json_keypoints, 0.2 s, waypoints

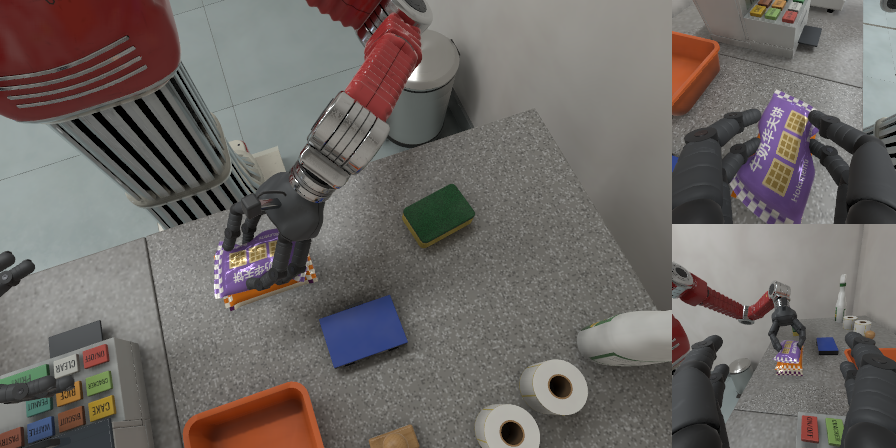R 490 -58 203, -18 98 -7, 98 17 -9, 126, tips 18 -74 147, 18 74 147, -18 74 147, -18 -74 147. L 455 173 80, 21 -71 -67, -96 -28 0, 50, tips 18 33 147, 18 -33 147, -18 -33 147, -18 33 147. Camera 685 270 684, -37 5 -93, 31 95 -8
{"right": {"points": [511.3, -176.1, 211.8, 418.4, -70.8, 210.2, 561.7, -45.9, 196.6], "thumb": [18.4, -73.8, 146.7], "index": [18.4, 73.6, 146.7], "middle": [-18.4, 73.6, 146.7], "ring": [-18.4, -73.6, 146.7]}, "left": {"points": [430.0, 259.0, 160.5, 421.2, 163.7, 80.1, 488.0, 183.0, 80.1], "thumb": [18.4, 33.0, 146.5], "index": [18.4, -32.5, 146.7], "middle": [-18.4, -32.6, 147.0], "ring": [-18.4, 33.3, 146.9]}}

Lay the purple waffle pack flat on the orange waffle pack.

{"right": {"points": [511.4, -176.0, 211.8, 418.4, -70.6, 210.2, 561.8, -45.7, 196.7]}, "left": {"points": [429.5, 259.1, 155.0, 420.4, 163.8, 74.5, 487.9, 183.3, 74.5], "thumb": [18.4, 33.2, 146.6], "index": [18.4, -33.4, 147.0], "middle": [-18.4, -31.2, 146.9], "ring": [-18.4, 31.7, 146.1]}}
